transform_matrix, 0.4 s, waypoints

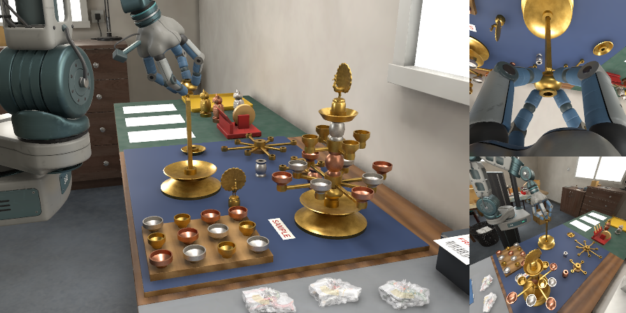R 436 159 276, 45 17 -87, 34 87 35, 32, tips 0 -25 157, 25 0 157, 0 27 157, -26 0 157. Base. Camera 270 -872 460, 25 91 -33, 96 -27 0
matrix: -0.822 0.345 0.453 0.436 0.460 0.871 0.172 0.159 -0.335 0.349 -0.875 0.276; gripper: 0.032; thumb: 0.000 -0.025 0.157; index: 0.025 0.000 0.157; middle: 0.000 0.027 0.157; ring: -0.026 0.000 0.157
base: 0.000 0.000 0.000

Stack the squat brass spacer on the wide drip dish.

matrix: -0.822 0.343 0.454 0.436 0.459 0.871 0.173 0.159 -0.336 0.351 -0.874 0.145; gripper: 0.017; thumb: 0.000 -0.015 0.153; index: 0.012 0.000 0.151; middle: 0.000 0.012 0.150; ring: -0.014 0.000 0.151
